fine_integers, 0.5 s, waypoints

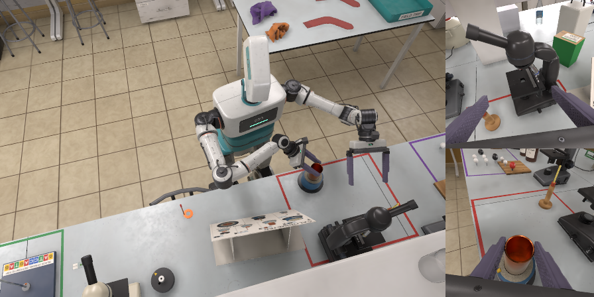R 442 168 153, 48 60 -64, 78 -62 0, 56. L 636 235 317, 73 -27 -63, -35 -94 0, 128. Base. Camera 893 -500 1449, -49 20 -85, 42 91 -3
44219,16754,15307,-23020,-11113,-10796,5647,63622,23500,31667,26679,-4784,12644,12800,0,0,0

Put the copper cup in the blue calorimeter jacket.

44231,16787,14443,-23016,-11110,-10802,4836,63612,23504,31669,26679,-4783,12645,12800,-1,0,3
